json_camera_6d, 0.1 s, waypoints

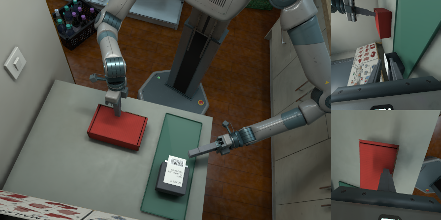R -210 14 1051, -11 65 75, 19 -73 66, 0. L 110 187 1017, -95 28 -9, 3 38 92, 30. Base. Camera 1909, 15 -43 -89
{"right": {"position": [-0.210, 0.014, 1.051], "rotation": [-0.975, -0.216, 0.043, 0.191, -0.729, 0.657], "gripper": 0.000}, "left": {"position": [0.110, 0.187, 1.017], "rotation": [-0.296, -0.879, 0.374, 0.029, 0.383, 0.923], "gripper": 0.030}, "base": [0.000, 0.000, 0.000]}

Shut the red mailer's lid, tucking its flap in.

{"right": {"position": [-0.213, -0.004, 1.014], "rotation": [-0.975, -0.214, 0.055, 0.197, -0.730, 0.654], "gripper": 0.000}, "left": {"position": [0.069, 0.198, 1.016], "rotation": [-0.296, -0.879, 0.373, 0.029, 0.382, 0.924], "gripper": 0.030}, "base": [0.000, 0.000, -0.001]}
